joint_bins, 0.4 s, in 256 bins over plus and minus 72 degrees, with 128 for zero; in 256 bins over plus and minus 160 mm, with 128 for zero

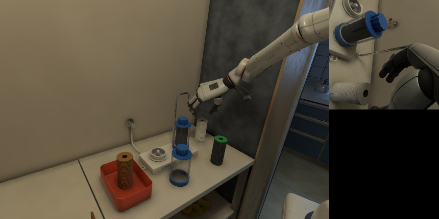R joints 44 18 105 45 46 -147, 594 -361 979, 30 -40 -86, 77 64 -3, 69, tips 21 21 176, 34 111 178, 9 111 178, -14 57 94, -31 55 84. Torso joints 496. Base. Camera 271 488 1326, 51 -78 -37, -82 -57 6

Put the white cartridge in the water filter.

129 134 132 142 122 112 128 128 128 128 128 128 128 128 128 128 128 128 128 128 128 128 128 128 128 128
